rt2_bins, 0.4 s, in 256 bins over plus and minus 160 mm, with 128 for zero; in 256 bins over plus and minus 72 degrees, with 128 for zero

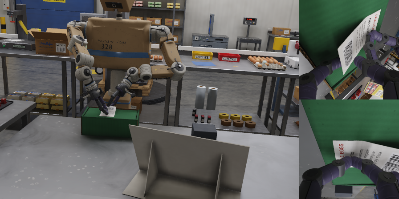R 514 0 119, 0 51 -86, -100 0 0, 0, tips 0 -2 144, 0 8 145. L 435 5 131, 57 -50 -65, 75 0 66, 14, tips 0 15 146, 0 -16 146. Base. Camera 2075 226 693, -95 0 -30, -2 100 6

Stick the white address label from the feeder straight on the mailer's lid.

0 129 128 128 128 128 128 255 128 128 128 128 127 128 119 128 131 128 128 128 218 128 128 128 128 128 128 128 128 128
